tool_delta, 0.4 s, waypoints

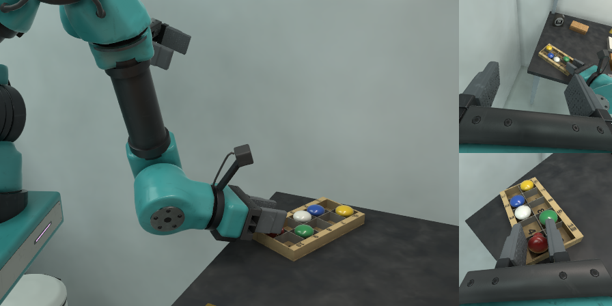R 66 406 770, 88 32 34, 36 0 -93, 29. L -105 172 989, 91 36 -19, -24 9 -97, 94. Camera 455, 0 36 93, 100 1 0

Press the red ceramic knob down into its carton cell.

R532502496487490516497 L500500500
